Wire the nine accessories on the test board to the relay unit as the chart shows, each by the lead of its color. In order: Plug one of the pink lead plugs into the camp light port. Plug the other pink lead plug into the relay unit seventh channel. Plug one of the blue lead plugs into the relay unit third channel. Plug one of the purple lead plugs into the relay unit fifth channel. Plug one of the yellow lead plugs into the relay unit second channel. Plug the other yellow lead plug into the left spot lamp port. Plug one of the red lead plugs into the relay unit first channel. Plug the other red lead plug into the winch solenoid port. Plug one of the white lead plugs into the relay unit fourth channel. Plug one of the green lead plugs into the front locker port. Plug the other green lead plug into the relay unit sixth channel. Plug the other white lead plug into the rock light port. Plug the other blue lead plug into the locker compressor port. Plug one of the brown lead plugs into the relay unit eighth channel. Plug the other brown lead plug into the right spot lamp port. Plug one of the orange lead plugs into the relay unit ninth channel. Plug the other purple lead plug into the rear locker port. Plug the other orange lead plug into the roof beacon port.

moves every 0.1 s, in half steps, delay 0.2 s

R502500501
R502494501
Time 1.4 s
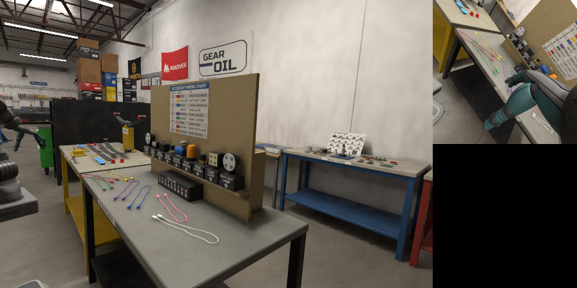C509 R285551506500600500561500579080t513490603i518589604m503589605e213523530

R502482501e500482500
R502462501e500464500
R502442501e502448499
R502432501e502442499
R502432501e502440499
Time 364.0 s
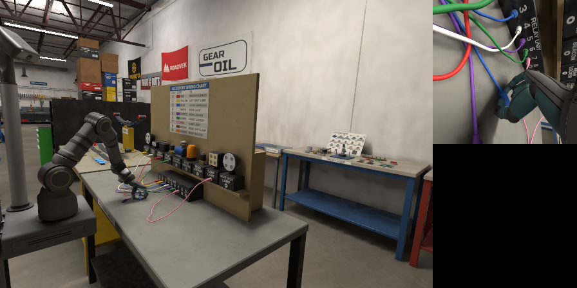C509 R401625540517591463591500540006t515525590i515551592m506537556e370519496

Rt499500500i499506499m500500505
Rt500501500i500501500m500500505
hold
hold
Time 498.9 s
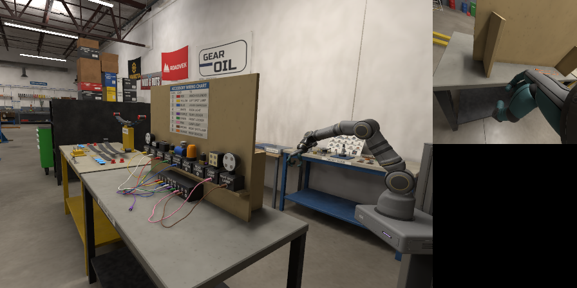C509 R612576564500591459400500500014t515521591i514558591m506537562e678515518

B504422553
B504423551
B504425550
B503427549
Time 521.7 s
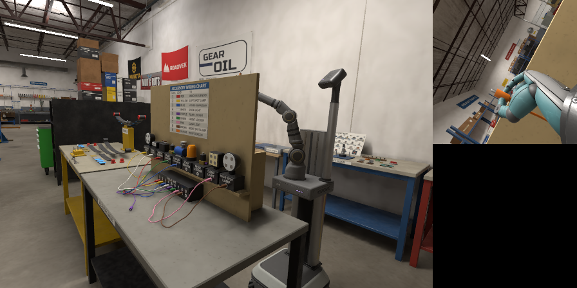C509 R536445610504459409400500496003t515527590i516548592m506538553e623505626

B497542500
B498530500
B499517499
B500507499
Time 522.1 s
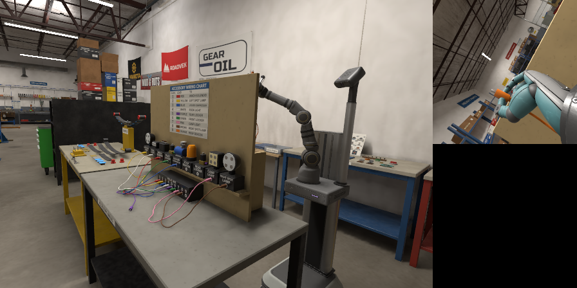C509 R552445594504459409400500496003t515527590i516548592m506538553e638505610

B500504498
B500506495
B500511492
B500516489
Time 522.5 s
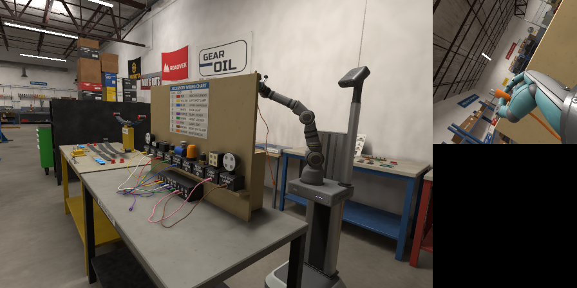C509 R554445592503459409400500497003t515527590i516548592m506538553e642505606

B500520487
B500524484
B501528481
B501532478
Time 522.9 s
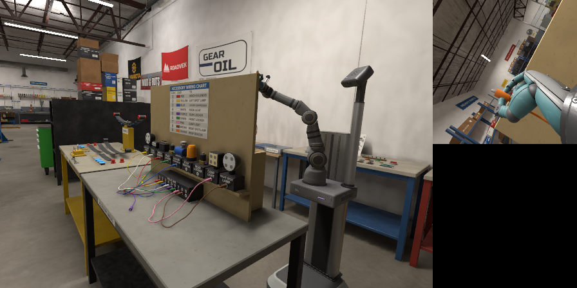C509 R558445590500459409400500500003t515527590i516548592m506538553e647505601

B501536475
B501540473
B501543470
B501547468
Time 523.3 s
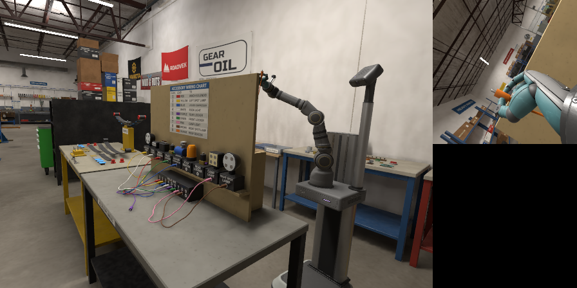C509 R564445587495459409400500505003t515527590i516548592m506538553e652505594

B501550466
B502554464
B502557461
B502560459
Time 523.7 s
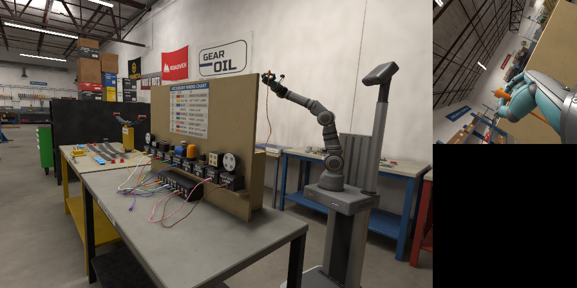C509 R573445582487459410401500514003t515527590i516548592m506538553e662505581

B502562457
B503565455
B503568454
B503570452
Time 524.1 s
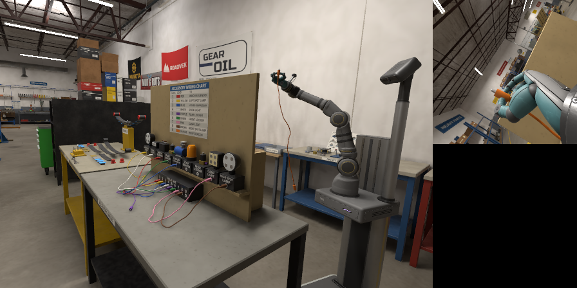C509 R585445573477459412403500525003t515527590i516548592m506538553e672505563

B503572451
B504574449
B504576448
B504578447
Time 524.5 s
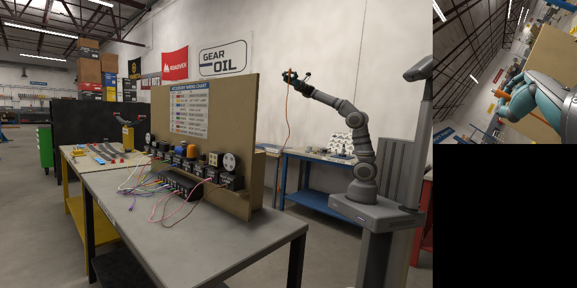C509 R596445562466459415407500538003t515527590i516548592m506538553e682505540

B503579446
B504580445
B504581445
B504582444
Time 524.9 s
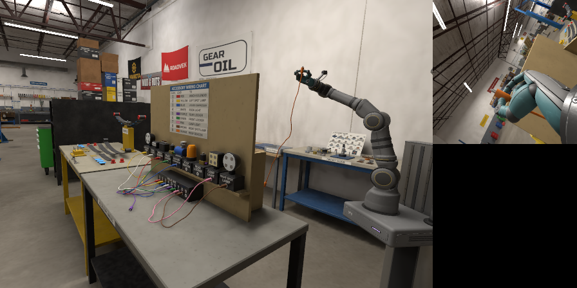C509 R608445547454459421414500551003t515527590i516548592m506538553e689505513

Rt503515493i503485489 B504582444
B504582443
B504583443
B504583443
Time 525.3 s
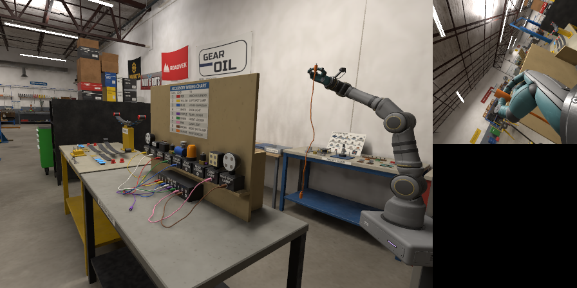C509 R617445531442459429423500564003t515527590i516548592m506538553e692505484

B505583444
B505582444
B504581445
B504580445
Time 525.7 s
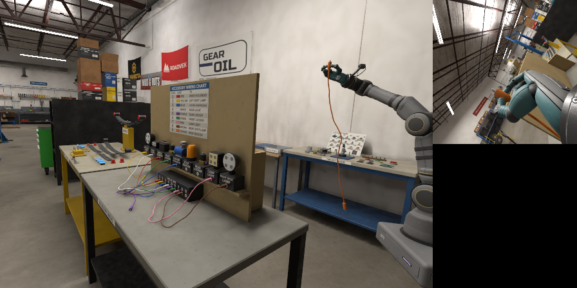C509 R624445512432459440434500575003t516527590i516547591m506538553e691505454

B504579446
B504578447
B503576448
B503574449
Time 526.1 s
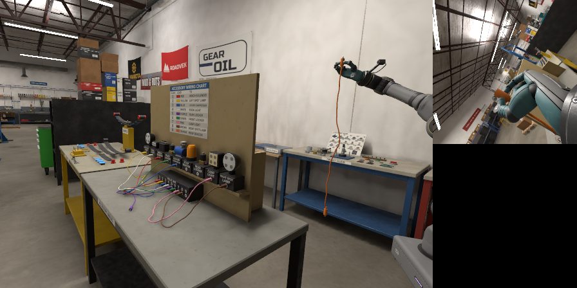C509 R628445494423459451446500584003t516527590i516547591m506538553e685505426

B503572450
B503570452
B503568454
B503566456
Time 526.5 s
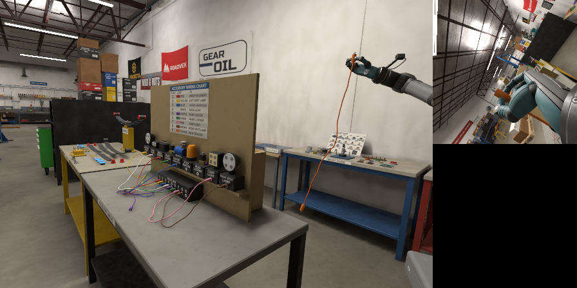C509 R629445476417459462459500591003t516527590i516547591m506538553e676505401

B503563457
B502560459
B502557461
B502554463
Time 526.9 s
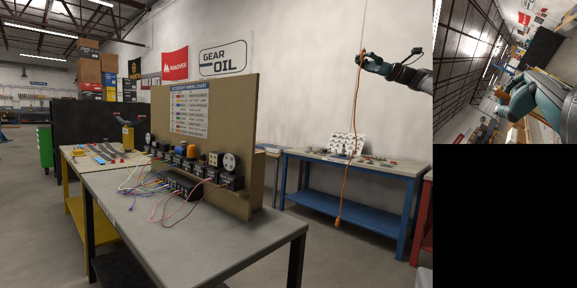C509 R627445459412459474472500596003t516527590i516547591m506538553e661505376

B502551465
B501547468
B501543470
B501540472
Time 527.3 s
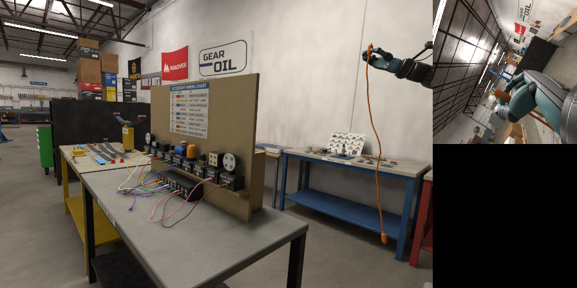C509 R624445448410459482481500598003t516527590i516547591m506538553e653505364

B501537475
B501533478
B501528481
B500524483
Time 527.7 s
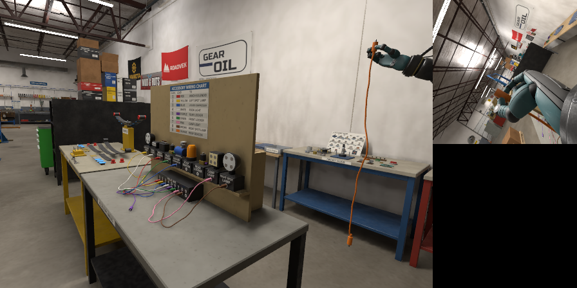C509 R622445439409459490489500599003t516527590i516547591m506538553e644505353

B500520486
B500517489
B500512492
B500508494
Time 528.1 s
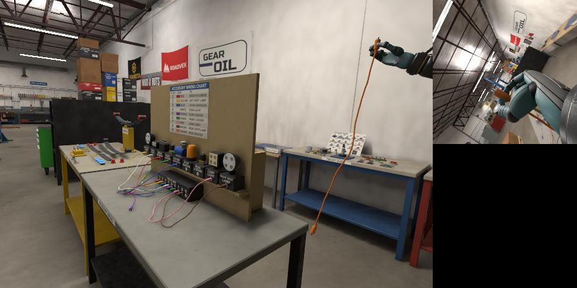C509 R620445433409459494494500600003t516527590i516547591m506538553e637505346

hold
B500503498
B500504497
B500509495
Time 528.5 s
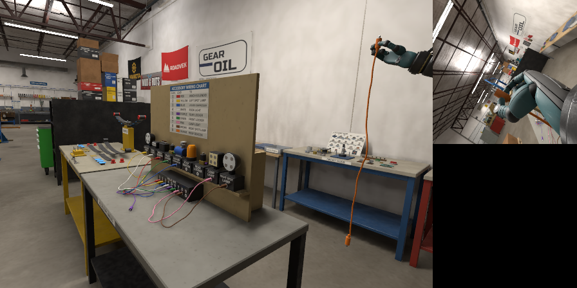C509 R619445431409459496495500600003t516527590i516547591m506538553e635505344

B500513492
B500517489
B500521485
B501525483
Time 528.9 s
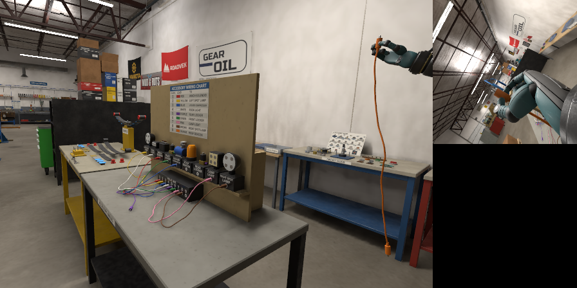C509 R618445430409459497497500600003t516527590i516547591m506538553e633505342

B501529480
B501533478
B500537475
B501540473
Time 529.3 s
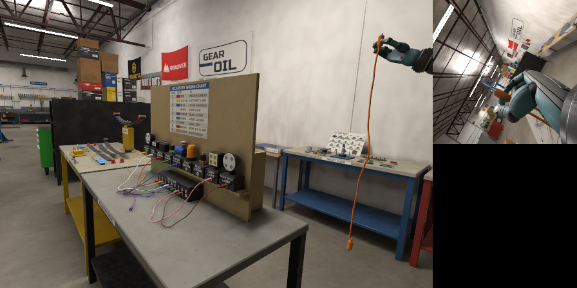C509 R616445424409459501501500600003t516527590i516547591m506538553e627505336

B501543470
B502547468
B501551465
Rt501516492 B502554463
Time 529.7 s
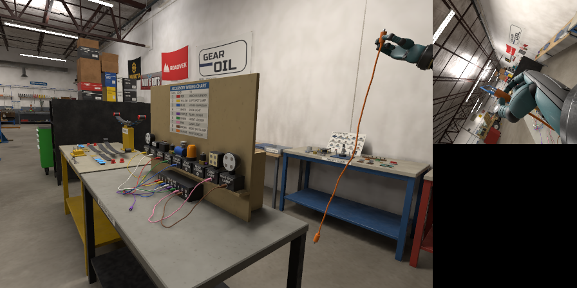C509 R612445416409459508509500600003t516527590i516547591m506538553e616505328

B502557461
B502560459
B502563457
B503566455
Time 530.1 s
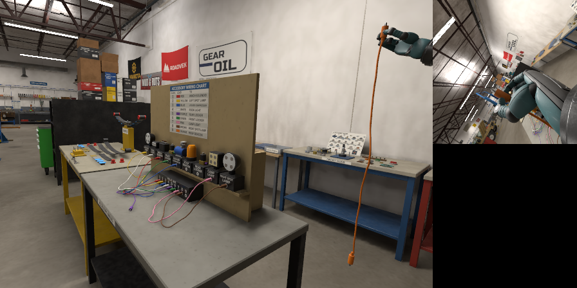C509 R604445404411459518520500598003t515527590i516547591m506538553e595505315

B503568454
B503570452
B503572451
B504575449
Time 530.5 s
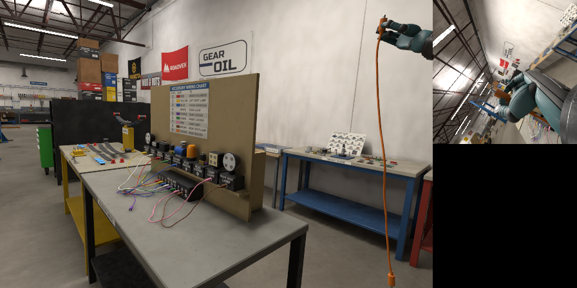C509 R595445394413459528531500595003t515527590i516547591m506538553e579505307

B504576448
B504578447
B503579446
B504580446
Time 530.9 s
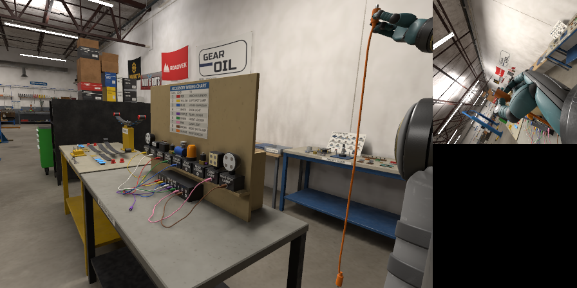C509 R582445382418459540544500590003t515527590i516547591m506538553e554505298

B504581445
B504582444
B504582444
B504582444
